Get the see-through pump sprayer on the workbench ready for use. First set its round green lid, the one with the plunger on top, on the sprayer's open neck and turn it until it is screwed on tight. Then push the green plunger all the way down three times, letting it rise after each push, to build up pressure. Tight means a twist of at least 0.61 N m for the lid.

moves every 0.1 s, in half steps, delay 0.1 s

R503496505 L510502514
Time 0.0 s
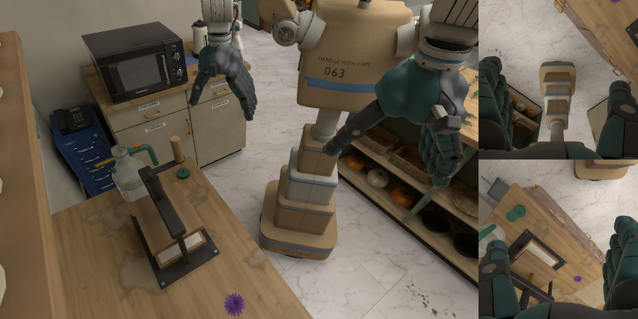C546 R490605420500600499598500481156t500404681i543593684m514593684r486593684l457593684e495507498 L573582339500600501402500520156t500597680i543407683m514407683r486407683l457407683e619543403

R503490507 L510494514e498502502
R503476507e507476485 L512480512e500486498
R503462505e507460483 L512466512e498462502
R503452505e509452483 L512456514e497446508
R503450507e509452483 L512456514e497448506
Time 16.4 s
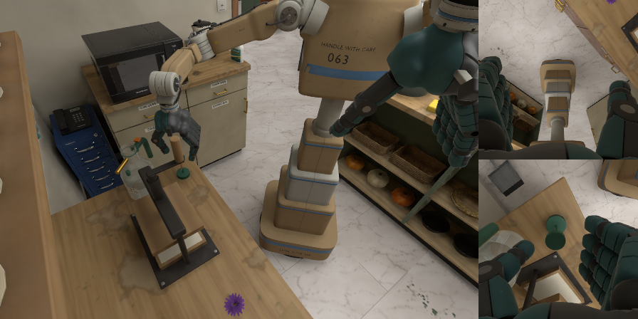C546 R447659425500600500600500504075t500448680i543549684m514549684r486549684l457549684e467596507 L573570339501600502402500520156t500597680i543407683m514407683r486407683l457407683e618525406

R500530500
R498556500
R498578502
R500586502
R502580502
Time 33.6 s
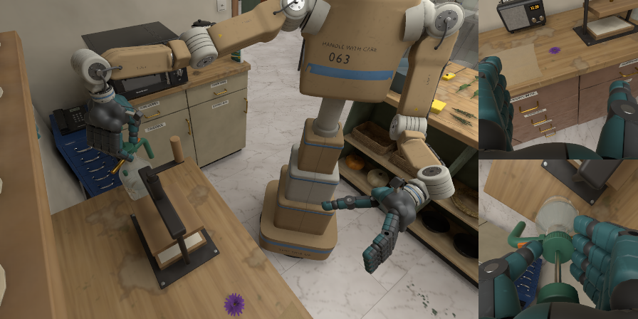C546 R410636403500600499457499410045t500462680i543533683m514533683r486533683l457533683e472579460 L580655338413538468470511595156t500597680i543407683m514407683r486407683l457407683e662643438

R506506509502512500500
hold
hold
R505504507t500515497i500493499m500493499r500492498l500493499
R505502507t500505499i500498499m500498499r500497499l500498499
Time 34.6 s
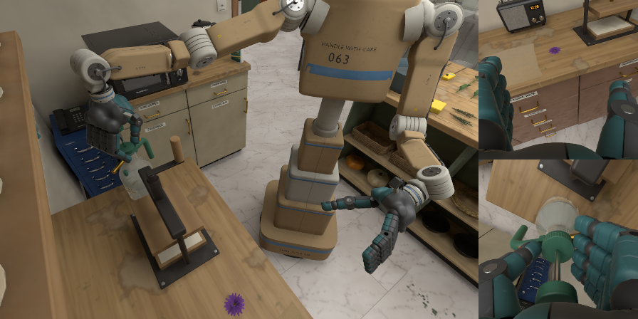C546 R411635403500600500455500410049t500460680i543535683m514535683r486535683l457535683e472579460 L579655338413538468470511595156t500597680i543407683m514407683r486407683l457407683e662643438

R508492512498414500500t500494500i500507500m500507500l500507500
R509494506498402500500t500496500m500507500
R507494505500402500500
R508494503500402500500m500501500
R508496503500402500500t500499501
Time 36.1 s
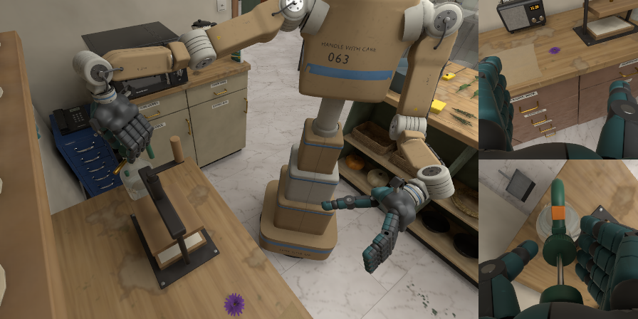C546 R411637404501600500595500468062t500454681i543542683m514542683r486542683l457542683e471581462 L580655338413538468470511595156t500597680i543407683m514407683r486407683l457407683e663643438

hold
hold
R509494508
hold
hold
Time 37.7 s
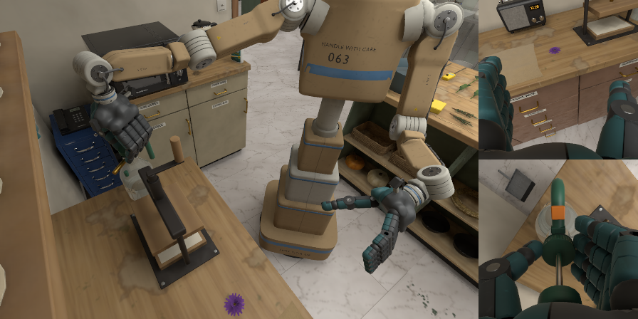C546 R411637404501600500595499468045t500464680i543534683m514534683r486534683l457534683e471581462 L579655338414538468470511595156t500597680i543407683m514407683r486407683l457407683e663643438

R507494506499500502500 E601506
E604506
E588505
E556503
hold
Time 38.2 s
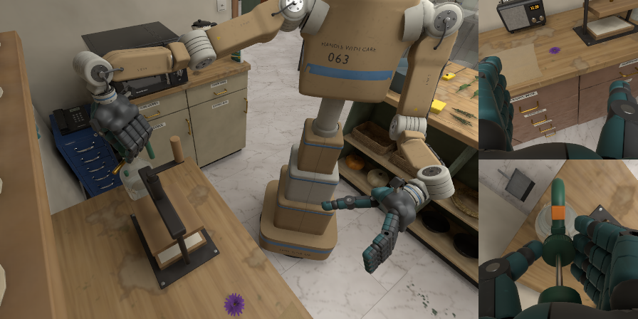C546 R411637404501600500595499469045t500464680i543534683m514534683r486534683l457534683e471581463 L580655338413538468470511595156t500597680i543407683m514407683r486407683l457407683e663643438

hold
hold
hold
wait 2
R509488506 Lt500497500i500503500m500503500r500503500l500503500
R509482506 Lt500495500i500505500m500505500r500505500l500505500
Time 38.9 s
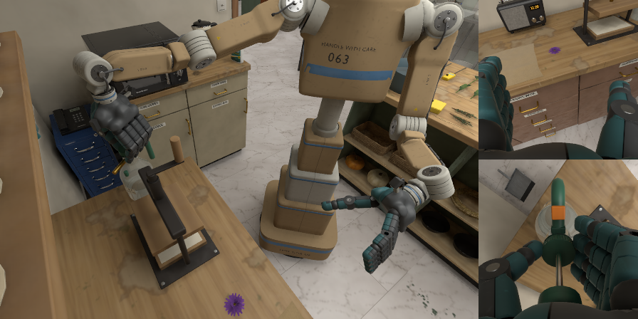C546 R411637404501600500595499469045t500464680i543534683m514534683r486534683l457534683e471581462 L580655338413538468470511595156t500597680i543407683m514407683r486407683l457407683e663643438

R513474510499496501500 Lt500495500i500505500m500505500r500505500l500505500
R523462514499492501500 Lt500496500i500504500m500504500r500504500l500504500
R537452520499488499500 Li500501500m500501500r500501500l500501500
R547440524497484497500 Lt500494502i500503501m500503501r500503501l500503501
R560440528497480497500 Lt500499500i500501500m500501500r500501500l500501500
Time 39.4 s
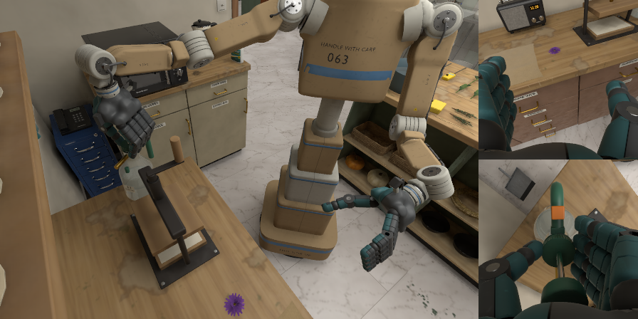C546 R415632406501600500597499474044t500464680i543534683m514534683r486534683l457534683e469583469 L579655338413538468470511595152t500591681i543413684m514413684r486413684l457413684e663643438

R572446529499478496500 Lt500496501i500502500m500502500r500502500l500502500
R582458525497474494500 Lt500493502i500503501m500503501r500503501l500503501
R589468518497472494500 Lt500501500i500499500m500499500r500499500l500499500
R593478508499474493500 Lt500502498
R596484499497476494500 Lt500504498
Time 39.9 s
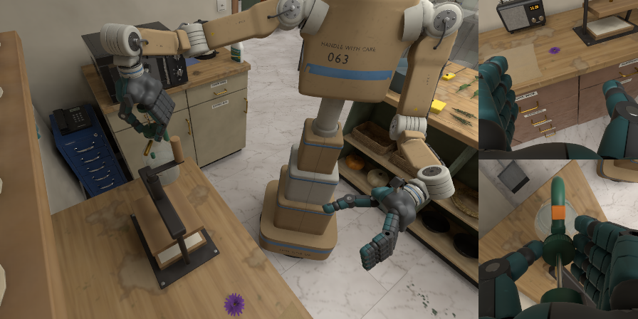C546 R435622412502600499600498497044t500464680i543534683m514534683r486534684l457534683e464582486 L580655339413538468470511595144t500586682i543415684m514415684r486415684l457415684e663643438

R598490489494476494500
R596496482494476494500 Li500500499m500500499r500500499l500500499
R597498475491478494500
R597500470490478496500
R596500463489478494500
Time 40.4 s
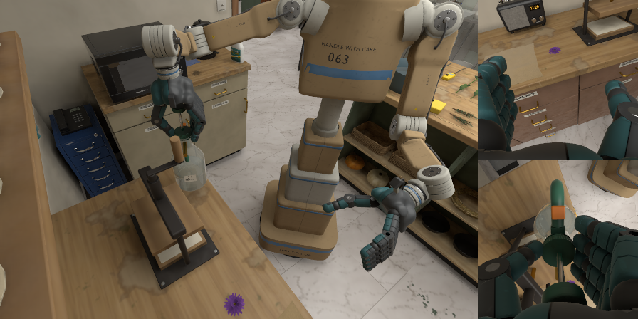C546 R461623408505600496598496519044t500464680i543534684m514534683r486534684l457534683e465587488 L580655338413538468470511595149t500589681i543414684m514414684r486414684l457414684e663643438

R593498457486480494500
R589498450484480496500
R583498447484480496500
R577496441483480497500
R569494439482482496500
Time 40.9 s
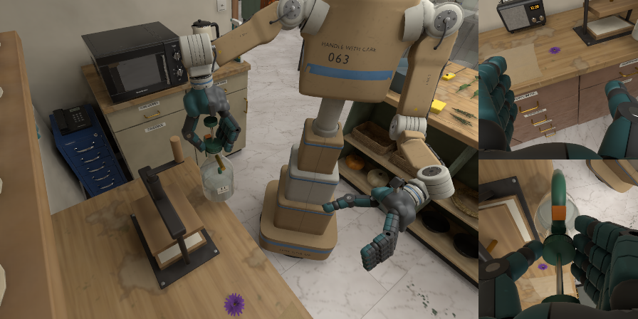C546 R485625395509598485592497539044t500464680i543534684m514534684r486534684l457534684e473601477 L580655338414538468470511595149t500589680i543414683m514414683r486414683l457414683e663643438

R559494432483484494500
R550494426486484497500t500519495r500489497
R545492423487484499500
R540490419489484500500
R539490418492486500500
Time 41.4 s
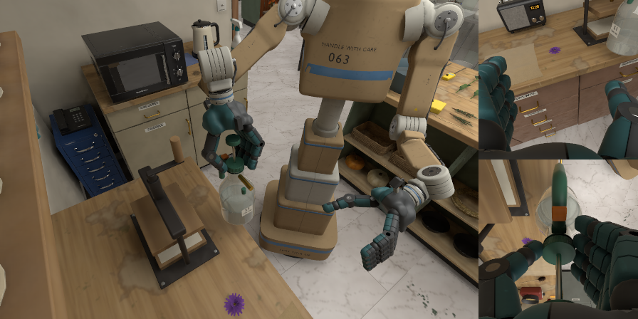C546 R500626374515596475584501554044t500464680i543534684m514534684r486534684l457534684e486610459 L580655338414538468469511595149t500589680i543414683m514414683r486414683l457414683e662643438

R540490419493486501500
R545490420496486501500
R552490422499486501500
R560490427500484503500 L499498501
R567490434503482503500 L492502500500500503500
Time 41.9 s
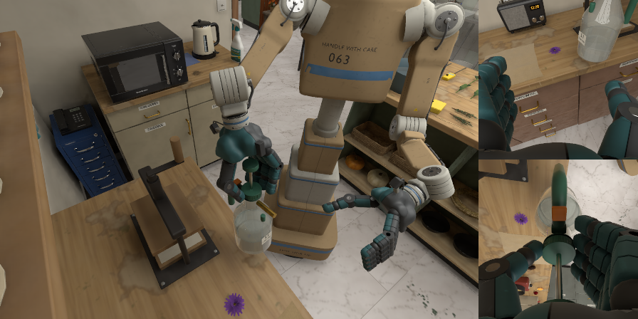C546 R512626351518595476576502565044t500464680i543534684m514534684r486534684l457534684e504608438 L580655338414538468469511595149t500589680i543414683m514414683r486414683l457414683e662644438

R576490443506482503500 L482508499500500506500
R583492450507482504500 L473512499501500507500
R582494460507482504500 L465516496503500508500
R578494470507484504500 L456518493503498508500
R566494478506486506500 L450516490503498506500
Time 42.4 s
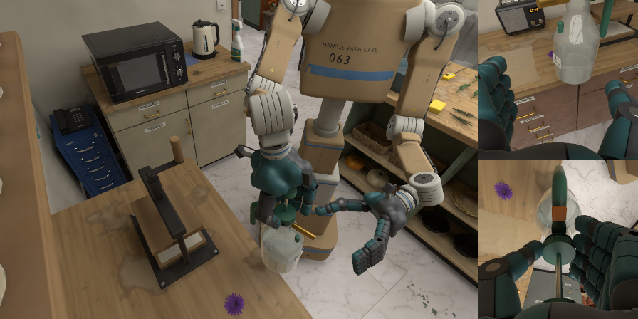C546 R532627335519597487563498578044t500464680i543534684m514534684r486534684l457534684e524597421 L573659337412534468469508595149t500589680i543414683m514414683r486414683l457414683e658643437

R552494487504488504500 L445516488
R534494494503492503500 L442516485
R520494500 L440518483500500500500
R510492504 L448514485
R503490506499500499500 L457510489
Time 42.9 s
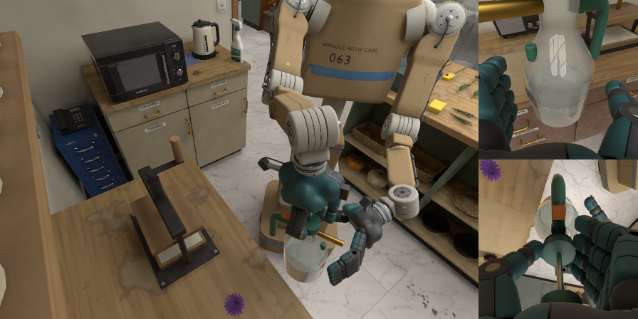C546 R545628330516599494555497584044t500464680i543534684m514534684r486534684l457534684e535590415 L557665332411532469469506595149t500589680i543414683m514414683r486414683l457414683e648637431

L470506493
L483502497
hold
hold
hold
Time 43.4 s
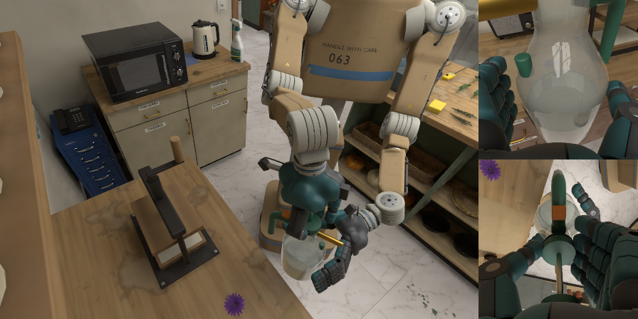C546 R545628330516598493555497584044t500464680i543534684m514534684r486534684l457534684e535590415 L550668329411532468468506595149t500589680i543414683m514414683r486414683l457414683e643632426

hold
R503490506
hold
hold
hold
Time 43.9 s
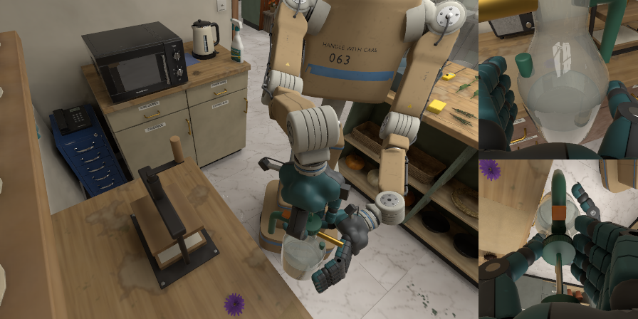C546 R545628330516598493555497583044t500464680i543534684m514534684r486534684l457534684e535590415 L550668329411533468468506595149t500589680i543414683m514414683r486414683l457414683e643632426

L500494508t500499500i500502500m500502500r500502500l500502500
L499494513t500493500i500508500m500508500r500508500l500508500
Lt500488500i500513500m500513500r500513500l500513500
Lt500489500i500512500m500512500r500512500l500512500
Lt500489500i500512500m500512500r500512500l500512500
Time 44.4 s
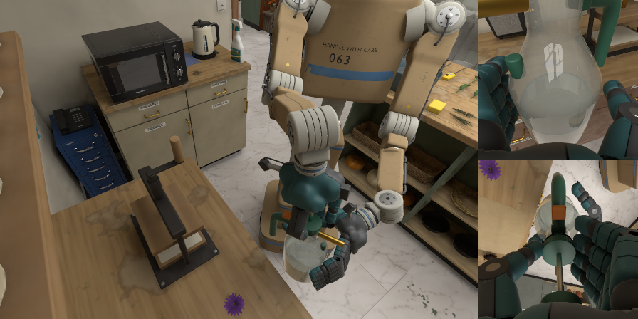C546 R545628330516598493555497584044t500464680i543534684m514534684r486534684l457534684e535590415 L549668330411533468468506595137t500584681i543421684m514421684r486421684l457421684e643633427

Lt500489499i500512500m500512500r500512500l500512500
Lt500489499i500512500m500512500r500512500l500512500
Lt500489499i500512500m500512500r500512500l500512500
Lt500503500i500512500m500512500r500512500l500512500
Li500504500m500499500r500499500l500499500
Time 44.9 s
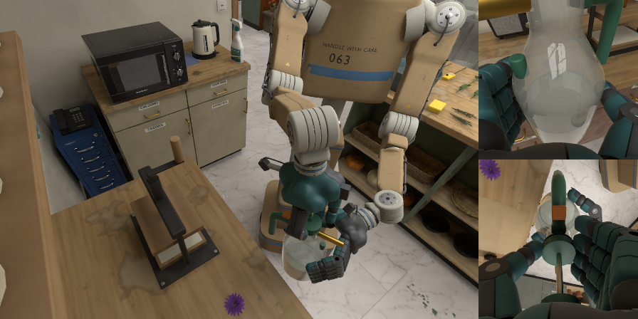C546 R545628330516598493555497584044t500464680i543534684m514534684r486534684l457534684e535590415 L549668330411533468468506595107t500571680i543437683m514437683r486437683l457437683e643633427

Lt500489501i500501500m500501500r500501500l500501500
Lt500477501i500502500m500502500r500502500l500502500
R503490506500500500500 Lt500470500i500508500m500506500r500506500l500508500
Lt500474500i500510500m500508500r500508500l500510500
Li500512500m500510500r500510500l500512500
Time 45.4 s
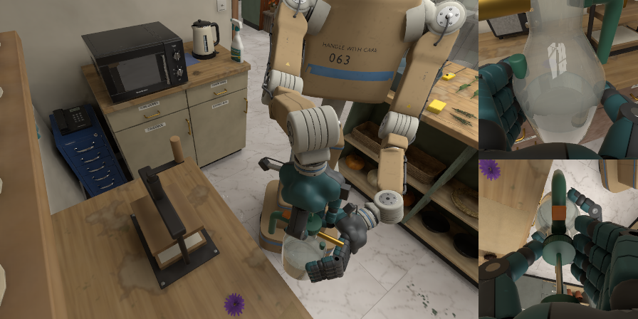C546 R545628330516598494555496584044t500464680i543534684m514534684r486534684l457534684e535590415 L549668330411533468468506595106t500570680i543438683m514438683r486438683l457438683e643633427

hold
hold
R503492506500500500500 L509494503499500496500
R503490506501500501500 L514492500497500492500
R503490506500500503500 L517492500497500492500
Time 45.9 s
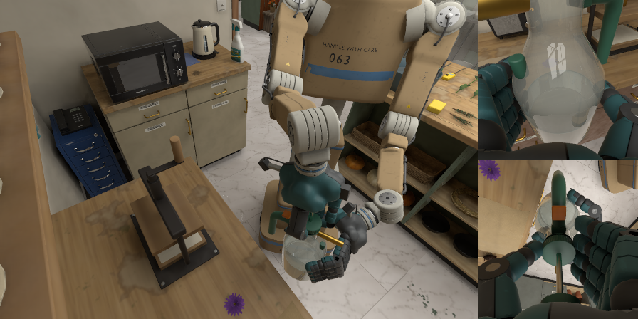C546 R545628330516599494555496584044t500464680i543534684m514534684r486534684l457534684e535589415 L550668330412534468468507595105t500569680i543438683m514438683r486438683l457438683e643633427

R503490506501506504500 L517492500497500492500
R503492506504536501500
R501490504510568499500 L506492503
R500492506511582497500 L503494506500500500500
R499490504510584499500
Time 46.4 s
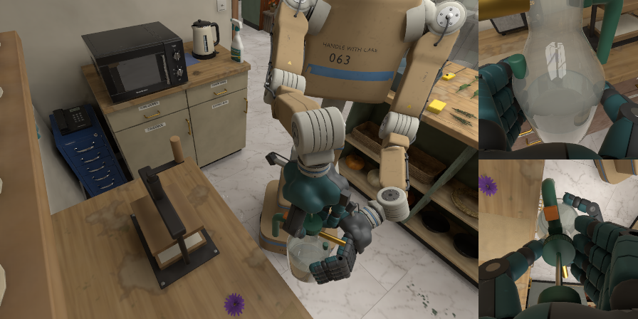C546 R546628330514599496574492566045t500463680i543534683m514534683r486534684l457534683e536588414 L552668329414538467469511594105t500569680i543438683m514438683r486438683l457438683e644633427

R497492506510578499500
R499492504507570499500
R499492507507560499500
R499492507506550500500
R499492507504532501500
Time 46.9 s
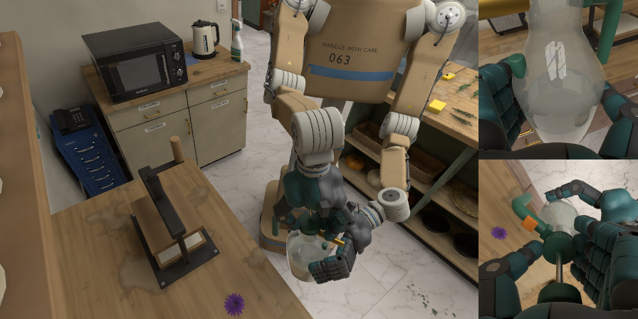C546 R546628330515599495599485506044t500464680i543533683m514533683r486534683l457533683e536588414 L552668329413539469471511595105t500570680i543438683m514438683r486438683l457438683e644633426

R500492506501516501500
hold
hold
Lt500482500i500509500m500507500r500507500l500509500
Lt500494500i500503500m500502500r500502500l500503500
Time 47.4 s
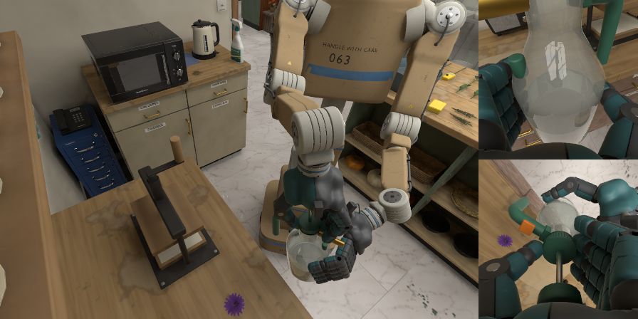C546 R546628330515599495599485495044t500464680i543533683m514533683r486534683l457533683e536589414 L552668329413539470472511595105t500569680i543438683m514438683r486438683l457438683e644633426

Lt500501500i500499500m500499500r500499500l500499500
Rr500489497 Li500498500m500498500r500498500l500498500
Lt500501501i500498500m500498500r500498500l500498500
Lt500501501i500498500m500497500r500498500l500498500
Lt500503501i500493500m500493500r500493500l500493500
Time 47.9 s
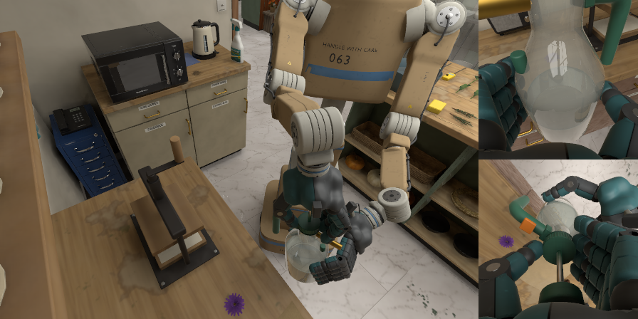C546 R545628330514599495599486492044t500464680i543533683m514533683r486533683l457533683e536589414 L552668329413539468470511595111t500573679i543436683m514436683r486436683l457436683e644633427

Lt500509501i500488500m500485500r500487500l500488500
R503490506 L504494504t500512501i500487500m500486500r500487500l500487500
Lt500516500i500485500m500485500r500485500l500485500
Lt500510500i500488500m500488500r500488500l500488500
Lt500505500
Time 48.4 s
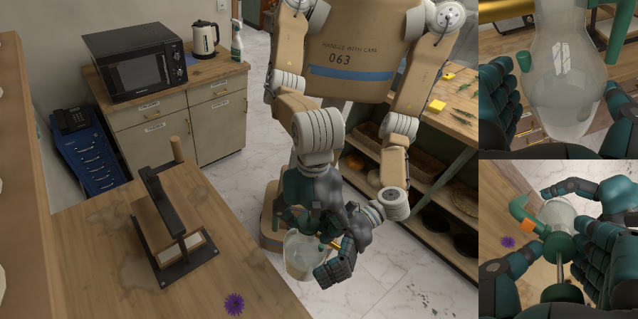C546 R545629330513599495599486491044t500464680i543533683m514533683r486533683l457533683e536589414 L552668329414538467469511594137t500585681i543422684m514422684r486422684l457422684e644634427

hold
hold
hold
hold
hold
